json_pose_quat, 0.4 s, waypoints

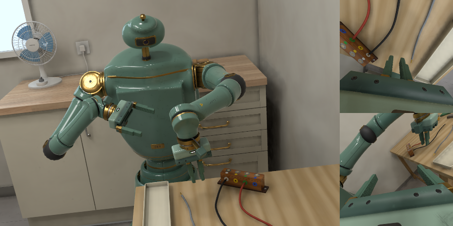R 410 2 174, 25 93 -27, 87 -34 -36, 110. L 648 181 69, -8 10 -99, 19 -98 -11, 18. Camera 1763 229 708, -93 -9 -35, -6 99 -11
{"right": {"position": [0.410, 0.002, 0.174], "rotation": [0.452, -0.712, -0.354, -0.403], "gripper": 0.110}, "left": {"position": [0.648, 0.181, 0.069], "rotation": [0.054, -0.993, -0.095, 0.037], "gripper": 0.018}}

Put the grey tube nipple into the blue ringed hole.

{"right": {"position": [0.410, 0.002, 0.175], "rotation": [0.448, -0.711, -0.358, -0.407]}, "left": {"position": [0.649, 0.138, 0.061], "rotation": [-0.002, -0.983, -0.182, 0.009]}}
